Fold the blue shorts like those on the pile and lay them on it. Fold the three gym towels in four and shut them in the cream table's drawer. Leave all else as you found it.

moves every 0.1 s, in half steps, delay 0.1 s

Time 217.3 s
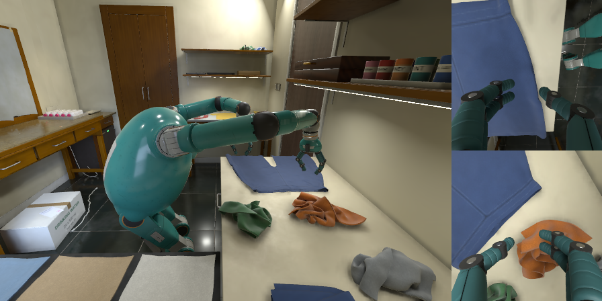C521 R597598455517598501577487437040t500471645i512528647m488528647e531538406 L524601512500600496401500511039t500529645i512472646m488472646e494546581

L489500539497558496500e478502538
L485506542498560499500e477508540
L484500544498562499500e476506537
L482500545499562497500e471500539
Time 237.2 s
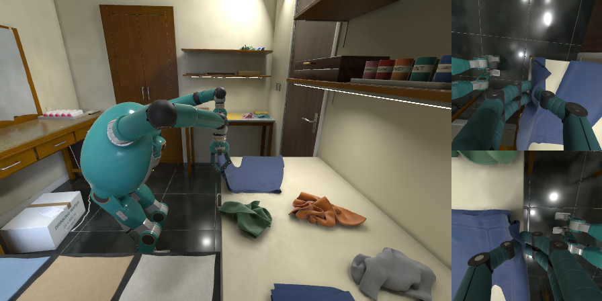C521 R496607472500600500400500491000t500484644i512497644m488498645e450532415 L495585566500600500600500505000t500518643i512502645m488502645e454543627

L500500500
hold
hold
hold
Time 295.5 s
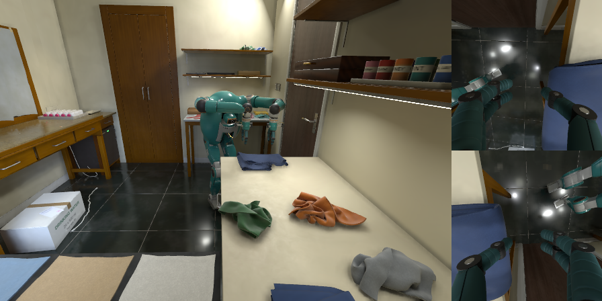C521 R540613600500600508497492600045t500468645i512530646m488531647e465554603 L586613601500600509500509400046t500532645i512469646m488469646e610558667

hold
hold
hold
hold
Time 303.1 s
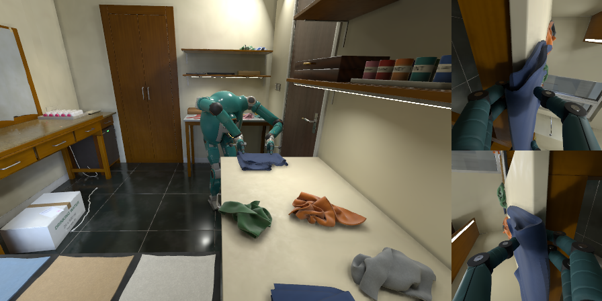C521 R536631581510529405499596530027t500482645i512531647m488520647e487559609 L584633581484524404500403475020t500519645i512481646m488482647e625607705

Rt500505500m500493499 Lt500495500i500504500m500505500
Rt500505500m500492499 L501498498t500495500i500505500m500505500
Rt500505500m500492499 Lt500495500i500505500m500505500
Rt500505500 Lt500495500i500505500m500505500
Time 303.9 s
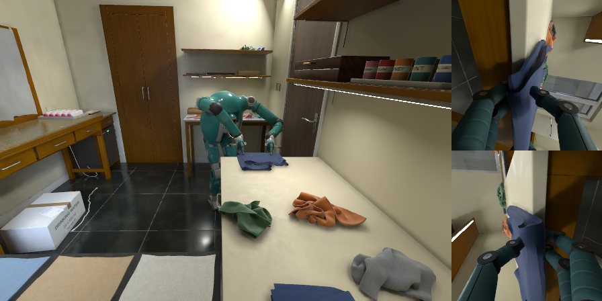C521 R536632581511530405499595530015t500491646i512531647m488516648e487559609 L584632582484525404500403475009t500512647i512484648m488489648e626607705

Rt500507499 Li500509499m500503499
Rt500503499m500489498
Li500509498
Rt500510495i500495499m500489496 Li500510498
Rt500522489i500486497m500480491
R499496493t500530481i500478494m500473486 Li500510498
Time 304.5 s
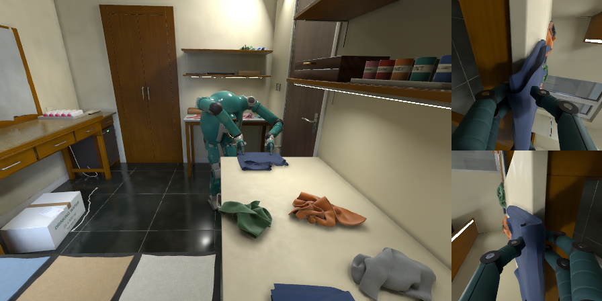C521 R536632581511530405499595530012t500493647i512530647m488515650e487559609 L584632582484525404500403475008t500513647i512486649m488490648e626607705

R499492497t500530479i500480493m500470485 L500490496i500511498
R499488502t500530480i500484495 L499486497
R500488504i500486495 L501484498i500511498
R499490506 L500486500i500509497
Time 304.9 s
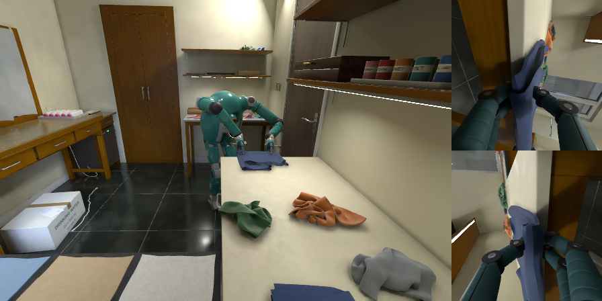C521 R536630581510529405499596529003t500497646i512520644m488515648e487558609 L584631582484525404500403475007t500513647i512488649m488490648e626606705

Lt500486494i500513494m500511496
Lt500475487i500519490m500519491
Lt500476488i500518491
L500500500t500482492i500514493m500513494
Lm500512495
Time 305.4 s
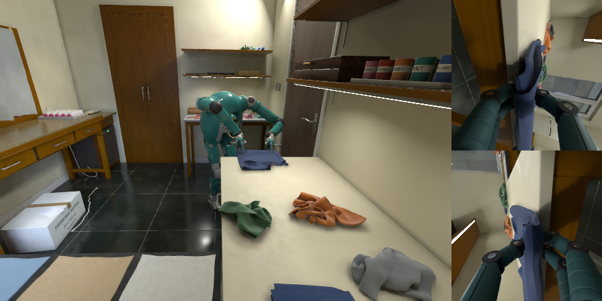C521 R536628582510529405499596529003t500497646i512520644m488515648e487557609 L584630582484524404500403476004t500512647i512492648m488492647e627605705

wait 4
R500486496504500500500 L500486496506500501500
R500472491511500501500 L501472489511500501500
R501464489513500500500e474454494 L501462487513500500500t500481491i500515493m500513494
R501466489513500500500t500529480e477456498 L501468489515500500500t500482492
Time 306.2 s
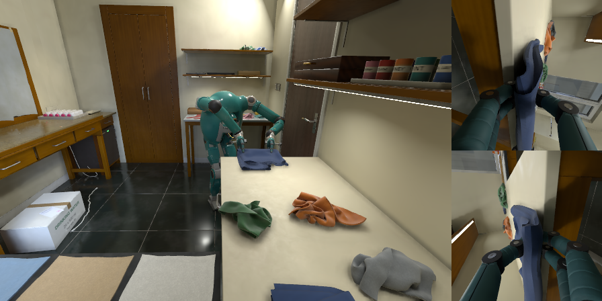C521 R536626581510533406499594533003t500497646i512520644m488515648e485554608 L584627581484528405500404472004t500512647i512492648m488492647e629600702

R501468489513500500500 L503466488515498500500t500480490i500516492m500514493
R501468489513500500500 L505466489513498500500t500483492i500514494m500512495
R499468488513500500500 L502468490515500500500t500480490i500516492m500514493
R501466489513500500500 L502466490515500500500t500483493i500514494m500512495
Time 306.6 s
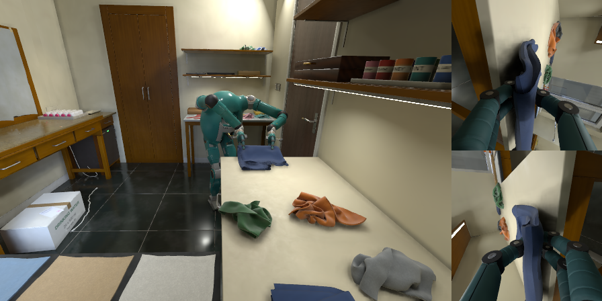C521 R536620579510541409499591541003t500497646i512520644m488515648e479545607 L584620579484536408501407463003t500512646i512492648m488492647e631586696

R501466489513500501500 L501464487513500500500t500480490i500517492m500514493
R501468489513500501500 L501466489513500500500t500477488i500519491m500517492
R499466488513502500500 L502466490515500500500t500474486i500521489m500519491
R499468488512502499500e476468504 L501466487515500500500t500472485i500523488m500521490e497464488
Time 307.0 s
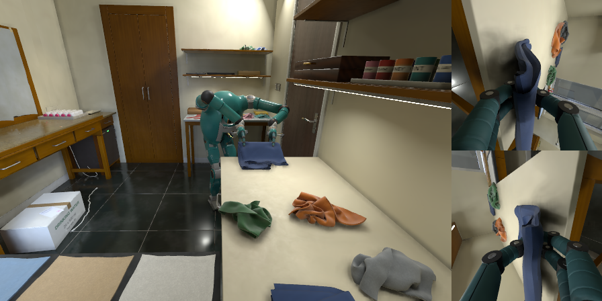C521 R536612576510551415499586551003t500497646i512520644m488515648e472538607 L584612577484547413501412453003t500512646i512492648m488492647e632572691

R500466487509500500500 L502466486511500501500t500470482i500525486m500523488e491450481
R500468485509500500500 L500468485511500501500t500471483i500525487m500522489
R500466482509500500500 L501462483509500500500t500475487i500521490m500519491
R500468482506500501500 L500468485509500500500t500473485i500523488m500521490
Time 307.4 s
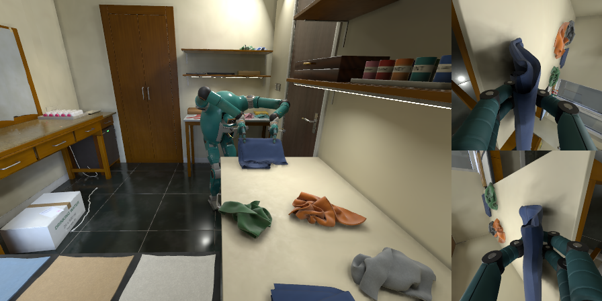C521 R536605574510558419499582558003t500497646i512520644m488515648e467532608 L584605574484554417501416445003t500511646i512492648m488492647e630561687

R501466483506500501500 L501466483509500500500m500520490
R500466485507500499500 L501466483509500500500m500521490
R499466484507500499500 L501466483509500500500t500470482i500525486m500523488
R499466484506500501500 L501468483509500500500t500475487i500521489m500519491
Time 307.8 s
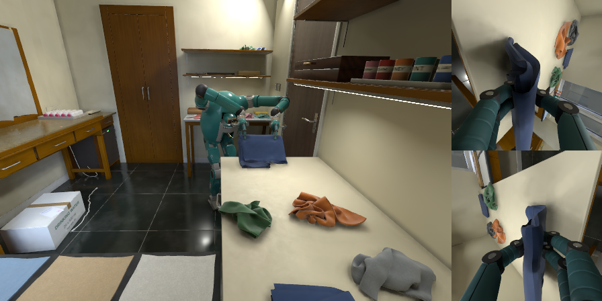C521 R536598570510562422499578562003t500498646i512520644m488515649e463529609 L584598570484560421501420440003t500511646i512491648m488492647e626554683

R500466482506500501500e488480507 L501466483508498502500t500481491i500517492m500514494
R501466483507500499500 L503466484508498502500t500484493i500515494m500512495
R500466485507500499500 L501466483509500500500t500481491i500517492m500515494
R499468484507500499500 L501466483509500500500t500478489i500519491m500517492
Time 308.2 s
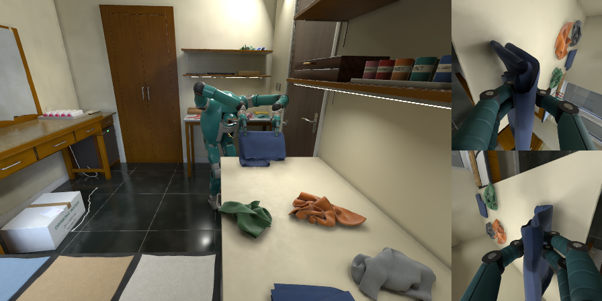C521 R536590566510566426499575566003t500498645i512520644m488516649e460525611 L585591566484565425501425434003t500512646i512491648m488491647e623549679

R500466482506500501500 L501466483509500500500t500483492i500515493m500513494
R500468485506500501500 L500468485507500499500
R500480491504500500500 L500480491t500480491i500517492m500515493
Lt500483492i500515493m500513494
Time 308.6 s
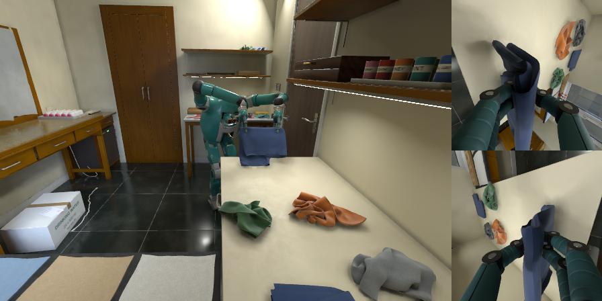C521 R536584563510570429499571570003t500498645i512520644m488516649e458523611 L584584563484569430501429430003t500512646i512491648m488491647e618546675

hold
hold
hold
hold
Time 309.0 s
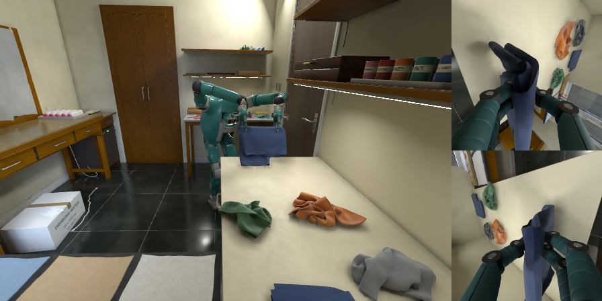C521 R536583562510571430499571571003t500498645i512520644m488516649e458523611 L584583563484570430501429429003t500512646i512491648m488491647e618546675

hold
hold
R495476497503498499500 L496476500504498502500
R489454495506496501500 L490452502506496501500
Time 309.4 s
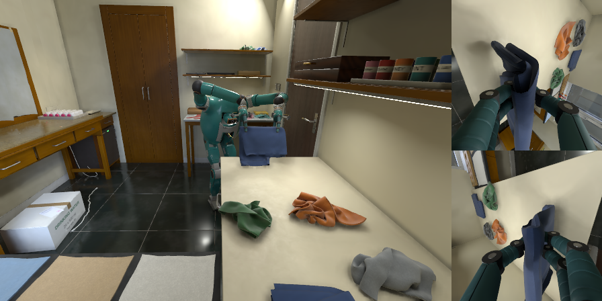C521 R536583562510570430499571571003t500498645i512520644m488516649e458523611 L584583563484570430501429429003t500512646i512491648m488491647e618546675

R485442495509496500500m500469485 L485442504507496499500t500480491i500517492m500515493
R486446496509496500500e483478512 L488446503509494500500t500483492i500515493m500513494
R487446494506496501500 L488446501508494502500
R487446494506494501500e491490505 L487448505506494501500t500482492i500516493m500514494e475464493
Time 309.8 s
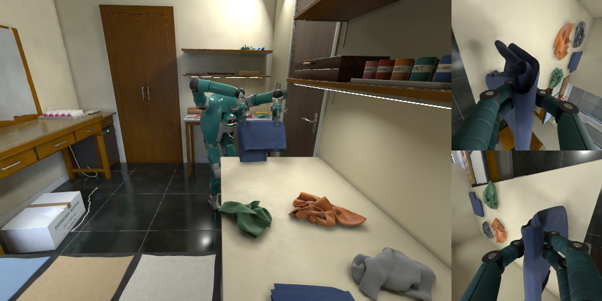C521 R534572561512574434496566575003t500498645i512520644m488516649e454519613 L582573563486573434503433426003t500512646i512491648m488491647e614540673

R476458495506490501500e468492507 L474458512506490501500t500483492i500515493m500513494
R465470495506486501500e455494508 L460468519506484501500
R460474495504484500500e450498508 L453476525506482501500
R460476495504482500500 L453474525504482500500
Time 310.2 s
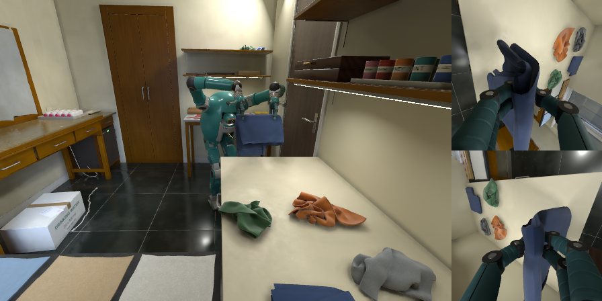C521 R530564561515577438491563577003t500498645i512520644m488516649e447517615 L578564565489576436508437423003t500512646i512491648m488491647e609533672

R461478497506482501500 L456476524506482501500
R461474497506482501500 L456474524506482501500
R462476496506484501500 L453476525505484503500
R462476496506484501500 L453476525504484502500
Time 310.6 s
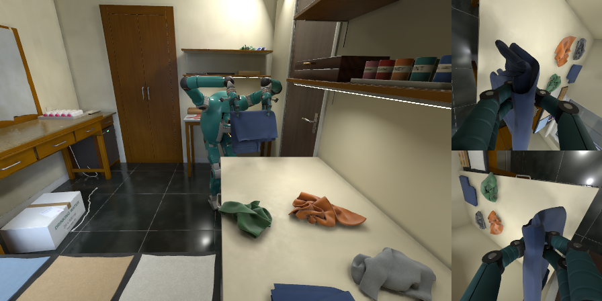C521 R520558560523580445479560578003t500498645i512521644m488516649e436518617 L567559571498579439521441422003t500512646i512491648m488491647e604526671

R462476496505482503500 L454476523504482500500
R462476496504482502500 L453478525506482501500
R464484501504484502500 L454484527504484502500e468472498
R468494507504484502500 L455490530504484502500e472474503
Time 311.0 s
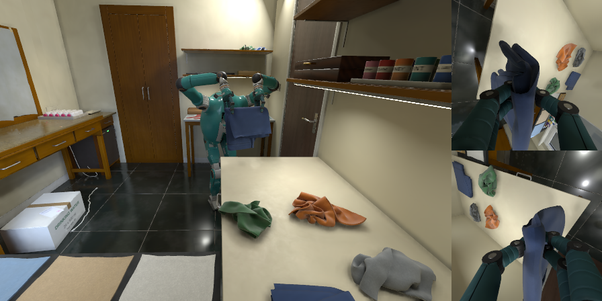C521 R513554559528582451470557577003t500498645i512521644m488516649e429520619 L558554576504581441530443423003t500512646i512491648m488491647e597521670

R471496511502484501500 L456494533504484502500e471476500
R471496511502484501500 L454496532502484501500
R469496510504484502500 L455496530502484501500
R469496510504486502500 L455496530502484501500
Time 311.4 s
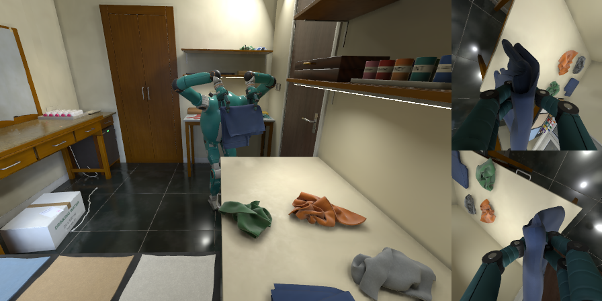C521 R505552561534583457459555573003t500498645i512521645m488516649e422522621 L547552584511582445541445427003t500512646i512491648m488491647e591515671

R471496511502486501500 L454494532502484501500
R471496511502484501500 L454496532504486502500
R469496510504484502500 L454494532503486504500
R469496510504484502500 L455496530501484503500
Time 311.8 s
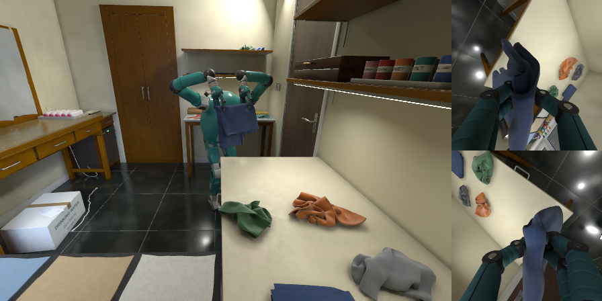C521 R500552563537584461451553569003t500498645i512521645m488516649e416524623 L538552590516583447549447431003t500512646i512491648m488491647e584512670

R471494511502484501500 L453496531502484501500e457482502
R469494510502484501500 L454496532502484501500e455482501
R471494511502484501500 L454494532502484501500e458486500
R473496510502486501500 L458494529504486502500e460488501
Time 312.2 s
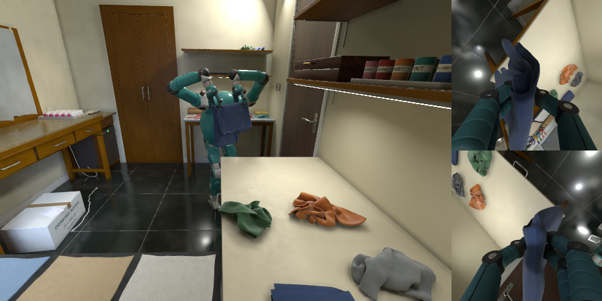C521 R492551566541586468442551563003t500498645i512521645m488516649e411526625 L527551598521584451558449437003t500512646i512491648m488491647e576509670

R484500506502490501500 L475498517502490501500
R493500501 L493498506500496500500
R500498500
hold
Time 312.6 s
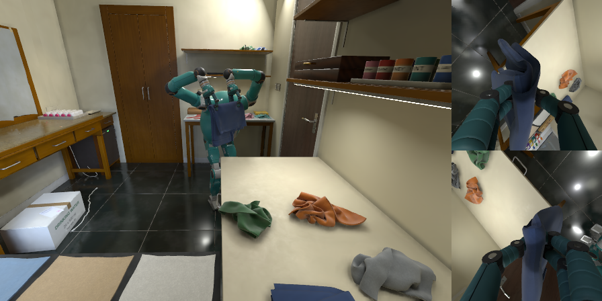C521 R488550567543586472437550559003t500498645i512521645m488516649e409527627 L522551602525585454563450441003t500512646i512491648m488491647e570507670

L500500500
hold
hold
hold
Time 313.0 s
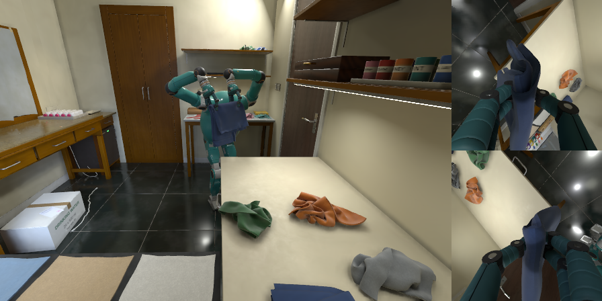C521 R488550567543586472437550559003t500498645i512521645m488516649e409527627 L522551602524585454563450441003t500512646i512491648m488491647e570507670

hold
hold
hold
B501498500
